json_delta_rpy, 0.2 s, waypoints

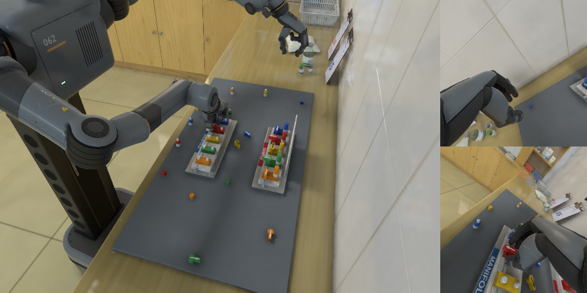R 426 215 66, -1 2 -100, -3 100 2, 25, tips 16 26 124, 25 68 125, 6 67 124, -13 41 63. L 606 503 250, 0 0 -100, -98 -21 0, 30, tips 17 -24 123, 26 -70 125, 6 -70 125, -13 -40 67. Base. Camera 786 -546 755, -29 66 -69, 92 40 0

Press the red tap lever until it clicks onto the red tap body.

{"right": {"position": {"x": 0.0, "y": 0.1, "z": 0.0}, "thumb": {"thumb_x": 0.1, "thumb_y": -0.4, "thumb_z": 0.0}, "index": {"index_x": 0.3, "index_y": 0.1, "index_z": 0.0}, "middle": {"middle_x": 0.0, "middle_y": 0.1, "middle_z": 0.0}, "ring": {"ring_x": -0.1, "ring_y": -0.6, "ring_z": 3.6}}, "left": {"position": {"x": -0.1, "y": 0.0, "z": -0.2}, "thumb": {"thumb_x": 0.1, "thumb_y": 0.2, "thumb_z": 0.0}, "index": {"index_x": -0.1, "index_y": -0.2, "index_z": 0.0}, "middle": {"middle_x": 0.0, "middle_y": -0.4, "middle_z": -0.5}, "ring": {"ring_x": 0.0, "ring_y": 0.0, "ring_z": 0.4}}}
